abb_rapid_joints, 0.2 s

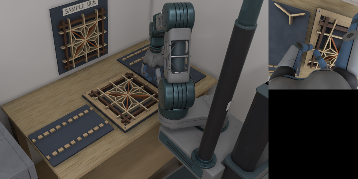R joints -66 94 16 118 0 46 -93, 425 -10 881, 0 0 -100, 42 91 0, 8, tips 0 -14 157, 129 0 133, 0 14 157, -126 0 136. Torso joints 560. Base. Camera -408 785 1759, 59 -49 -64, -60 -80 5
MoveAbsJ [-65.7,94.4,15.6,118.2,-0.3,46.0,-93.4], vmax, fine, tool0;
g_MoveTo 8.3;
Set_thumb [0.0,-13.6,157.3];
Set_index [128.9,0.0,133.2];
Set_middle [0.0,13.7,157.2];
Set_ring [-125.8,0.0,135.9];
Set_torso [560.1];
Set_base [0.0,0.0,0.0];

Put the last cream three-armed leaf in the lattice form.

MoveAbsJ [-64.7,98.3,15.2,118.9,-0.2,45.7,-81.8], vmax, fine, tool0;
g_MoveTo 8.5;
Set_thumb [0.0,-13.9,157.6];
Set_index [128.4,0.0,132.7];
Set_middle [0.0,13.1,156.9];
Set_ring [-125.5,0.0,136.3];
Set_base [0.1,0.0,0.0];
